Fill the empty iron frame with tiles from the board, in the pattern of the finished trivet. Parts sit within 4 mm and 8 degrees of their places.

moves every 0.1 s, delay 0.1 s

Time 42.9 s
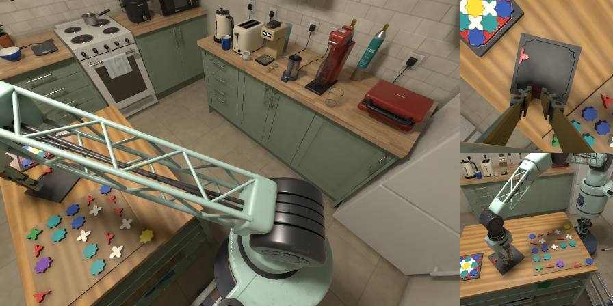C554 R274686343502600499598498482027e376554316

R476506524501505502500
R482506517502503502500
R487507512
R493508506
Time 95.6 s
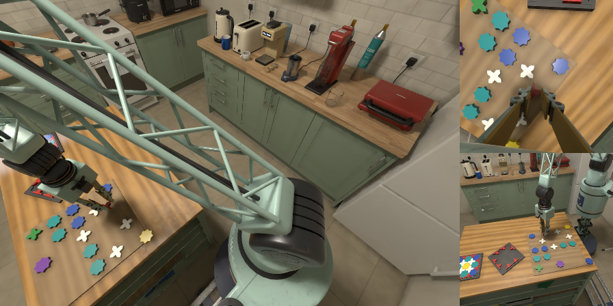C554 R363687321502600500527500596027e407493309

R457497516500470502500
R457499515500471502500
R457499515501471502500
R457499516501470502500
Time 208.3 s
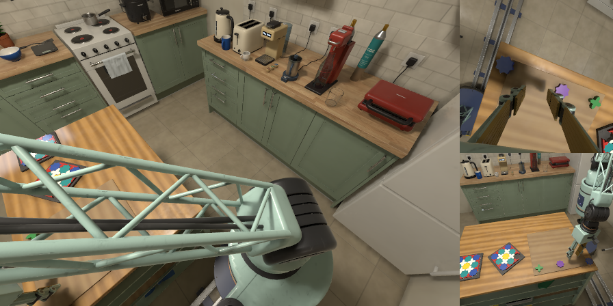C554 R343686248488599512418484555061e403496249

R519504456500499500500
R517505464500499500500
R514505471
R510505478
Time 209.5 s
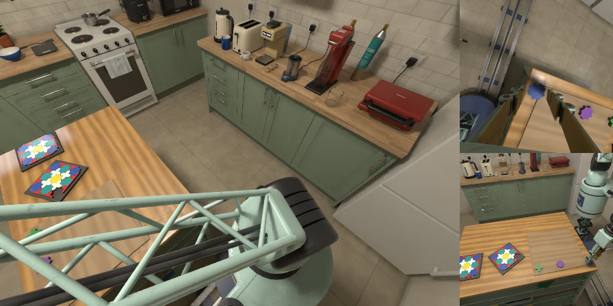C554 R354691222486598513418481554061e407499227

R499504501501500500500
R499507502
R499509502501500499500
R499507502
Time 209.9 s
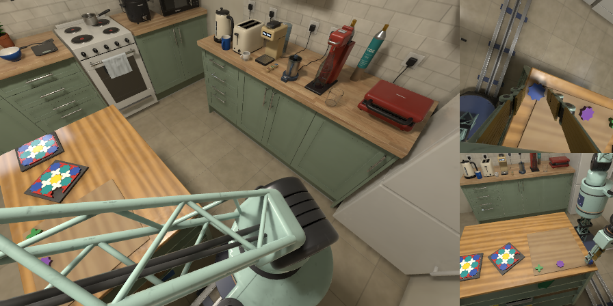C554 R354694223487598514418481554061e406501227

R499504501
hold
hold
R500500500500500500479
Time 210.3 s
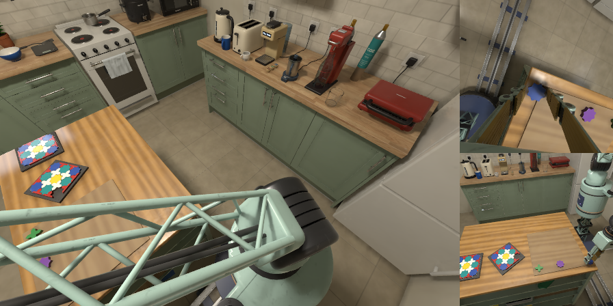C554 R354695223487598514418481554061e405502227

hold
hold
hold
hold
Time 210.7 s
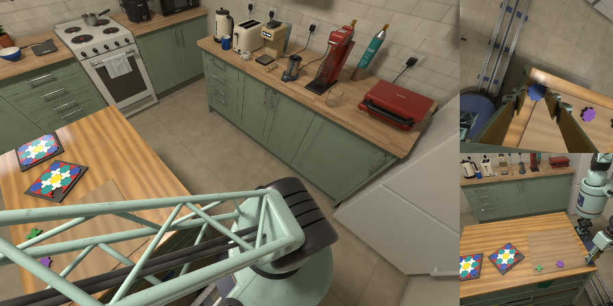C554 R354695223487598514418481554051e405502227

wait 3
R500493500
R499487501
R496484509
R491486518499500499500
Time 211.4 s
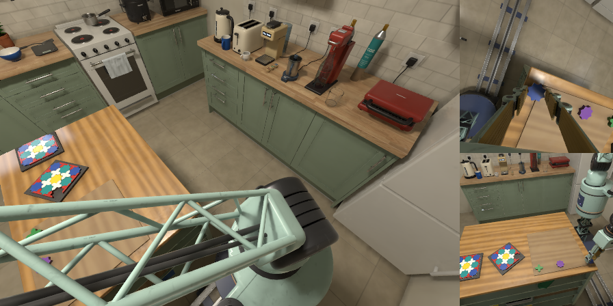C554 R353691223487598514418481554051e406500228

R484489531498500499500
R479490541498501499500
R475493548498501499500
R474494549499501498500
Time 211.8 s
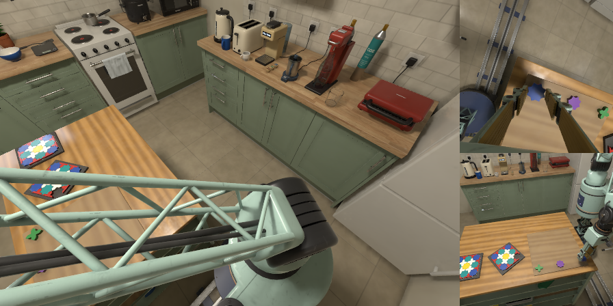C554 R346687237489599512418484554051e405497239

R475495549499500499500
R474496549499500500500
R474497550499501500500
R474497550499501499500
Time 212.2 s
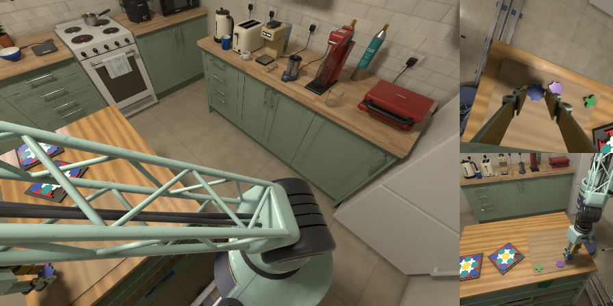C554 R336685258491599509418488555051e400497256

R474498550
R474498551500500499500
R474499551499501500500
R474500550499501500500
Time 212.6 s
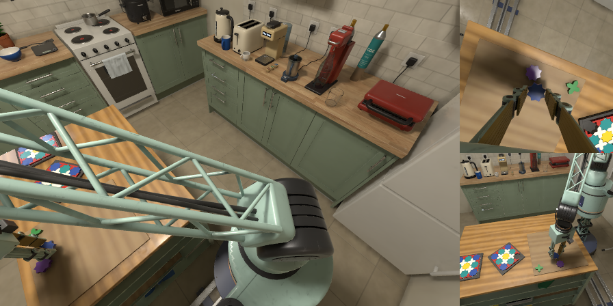C554 R325684279495600507418492556051e396501272

R475500550499501500500
R475500550
R474501550500501500500
R474501549499501500500
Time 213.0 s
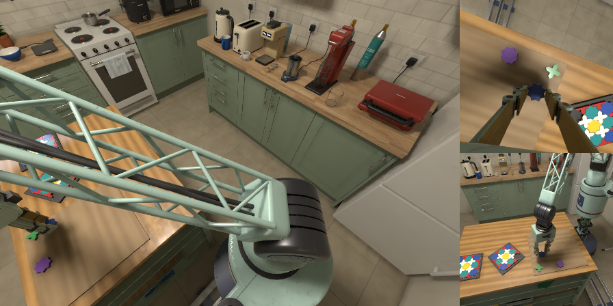C554 R315684300497600504418495557051e393507287

R474502549499500499500
R475502550499500500500
R476503546500501500500
R478503542500501500500
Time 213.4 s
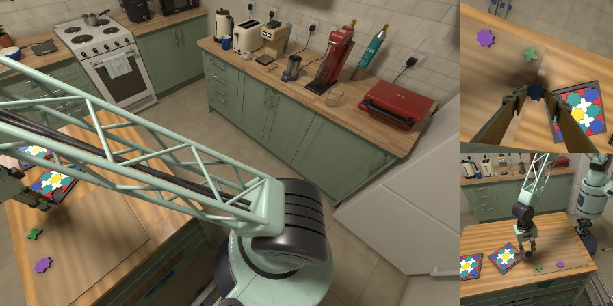C554 R303685323500600501419499558051e388520305

R481504535500501500500
R485504529
R489505521
R493506514501500501500
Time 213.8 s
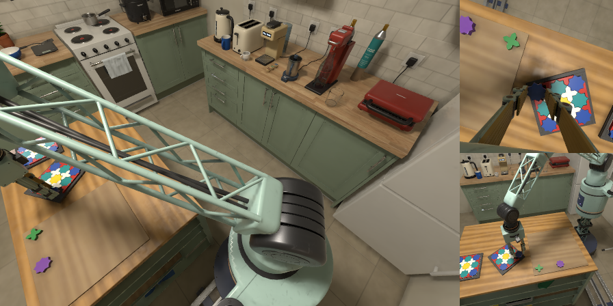C554 R297686335501600499419501559051e385527312

R496506507
R499506501
R500505499
R500504499
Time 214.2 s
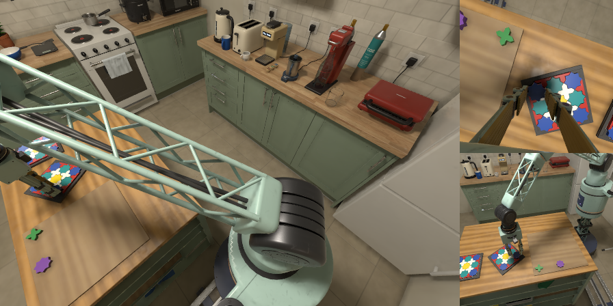C554 R295689338500600500419500559051e384530314

hold
hold
hold
R501500501499500500500
R501501501498500500500
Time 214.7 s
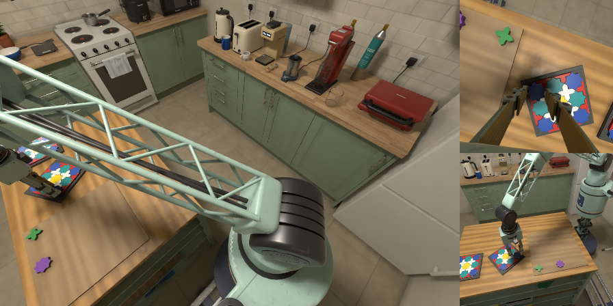C554 R295689337500600500419500559051e384531314

R500502500
R500504500
R500505500
R500505500
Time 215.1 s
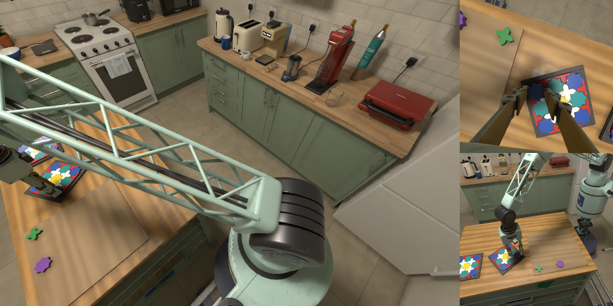C554 R295690338500600498419501559051e384532315

R500505500
R500505500
hold
hold
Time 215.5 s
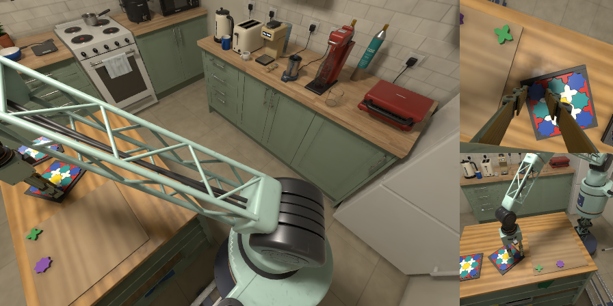C554 R295693338500600499419501559051e383533315

hold
R500500500
R500501500500500500510
R500500500500500500506
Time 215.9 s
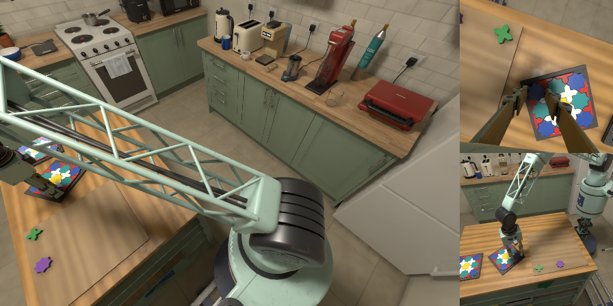C554 R295693338500600499419501559051e383533315

hold
hold
R500499500
R500495500
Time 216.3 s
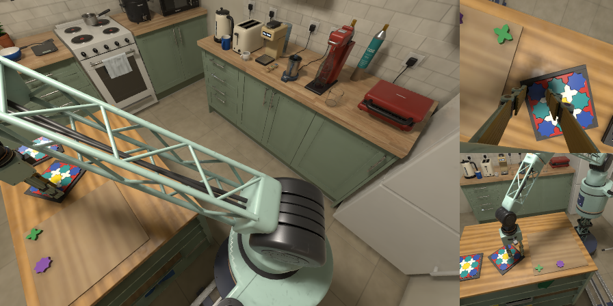C554 R295693338500600499419501559057e383533315

R500488500500500500540
R501478499500500500540
R504470499500500500540
R510462497500500500540
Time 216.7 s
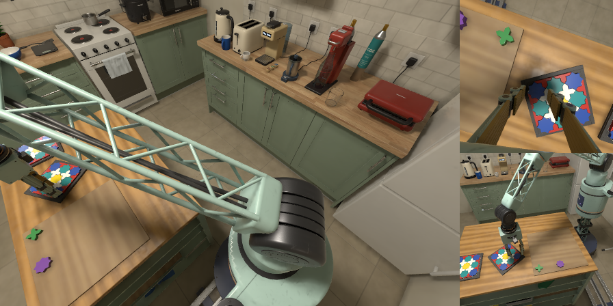C554 R296688338500600499419501559070e385530314

R515456496501500499540
R519456495501500499540
R520460494500500499540
R520467495500500499529
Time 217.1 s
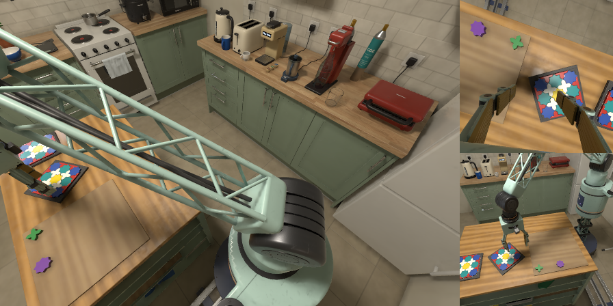C554 R302669336499600500419499559128e395510311

R518474495
R513483496
R509490497
R505495498
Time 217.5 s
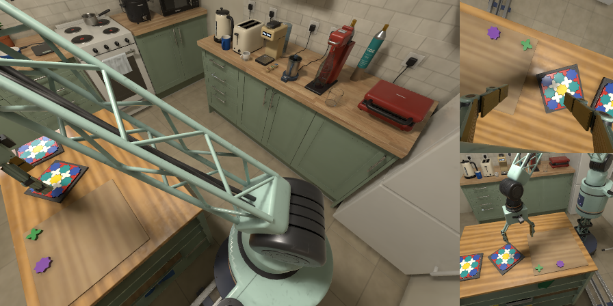C554 R308659334498600501419498559149e400502310

R503498499
hold
hold
R500500500
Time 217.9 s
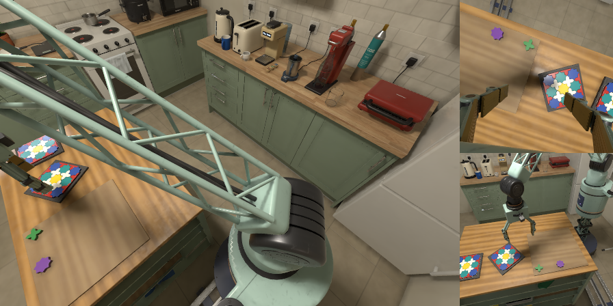C554 R310658334499600500419499559149e401501309

hold
hold
hold
hold
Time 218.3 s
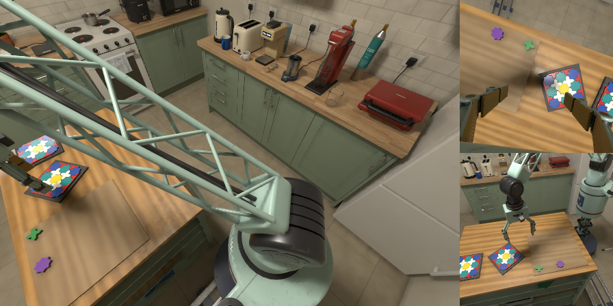C554 R310658334500600500419500559149e401501309

hold
hold
hold
hold
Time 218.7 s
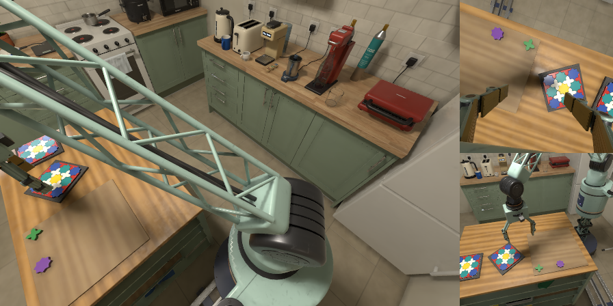C554 R310658334500600500419500559149e401501310

done
